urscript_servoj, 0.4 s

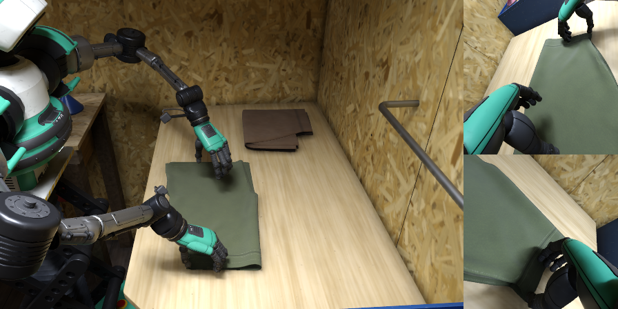R joints 92 55 -125 117 -152 48 -94, 445 -175 20, -2 -1 -100, 99 13 -2, 54, tips 15 11 123, 21 81 125, 4 79 125, -13 76 122, -28 78 109. L joints 84 57 -98 110 75 -44 8, 462 125 99, -4 6 -100, -64 76 7, 85, tips 15 3 125, 21 -97 126, 4 -97 126, -12 -97 122, -28 -98 106. Torso joints 312. Base. Camera 505 -848 773, 2 84 -54, 100 -4 -2
servoj([1.6104, 0.9587, -2.1753, 2.0389, -2.6462, 0.8406, -1.6403]) # right
rq_move(111) # right
set_thumb([0.015, 0.011, 0.123]) # right
set_index([0.021, 0.081, 0.125]) # right
set_middle([0.004, 0.079, 0.125]) # right
set_ring([-0.013, 0.076, 0.122]) # right
set_little([-0.028, 0.078, 0.109]) # right
servoj([1.4724, 0.9871, -1.7181, 1.9266, 1.3039, -0.7707, 0.1383]) # left
rq_move(28) # left
set_thumb([0.015, 0.003, 0.125]) # left
set_index([0.021, -0.097, 0.126]) # left
set_middle([0.004, -0.097, 0.126]) # left
set_ring([-0.012, -0.097, 0.122]) # left
set_little([-0.028, -0.098, 0.106]) # left
set_torso([0.312])
set_base([0.000, 0.000, 0.0000])

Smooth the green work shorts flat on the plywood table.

servoj([1.6062, 0.9679, -2.1778, 2.0535, -2.6563, 0.8486, -1.6345]) # right
rq_move(84) # right
set_thumb([0.015, 0.010, 0.124]) # right
set_index([0.021, 0.091, 0.124]) # right
set_middle([0.004, 0.087, 0.125]) # right
set_ring([-0.013, 0.083, 0.122]) # right
set_little([-0.027, 0.084, 0.109]) # right
rq_move(27) # left
set_thumb([0.015, 0.004, 0.125]) # left
set_middle([0.004, -0.098, 0.126]) # left
set_little([-0.027, -0.098, 0.106]) # left
set_base([0.000, 0.000, 0.0001])
